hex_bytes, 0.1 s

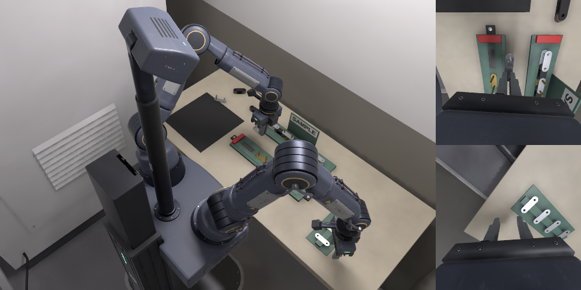R 381 1149 499, 0 100 0, 2 0 100, 38. L 188 1135 970, -5 100 0, 78 4 62, 4. Base. Camera 1225, 1 78 62, 100 -1 0

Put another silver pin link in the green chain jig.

800800800800800800A8B6B97C67E980F80C7F5FFF800800800
